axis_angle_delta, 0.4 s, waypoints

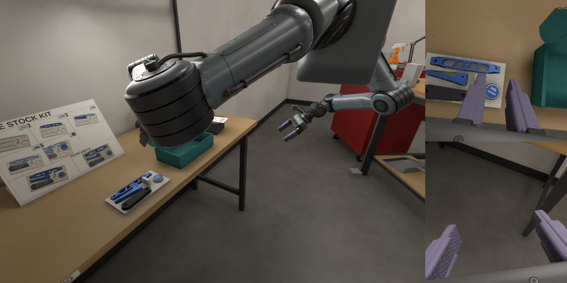R 210 -307 11, 65 35 -67, 57 -81 13, 94. L 504 352 192, 53 -1 -85, -3 -100 0, 27. Base. Camera -62 743 509, 52 -72 -46, -82 -57 -4

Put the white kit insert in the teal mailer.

right position: 0.0 0.0 0.0
left position: 0.0 0.0 0.0; rotation: 0.58 0.75 0.31 0.1
base: 0.5 -0.3 1.4
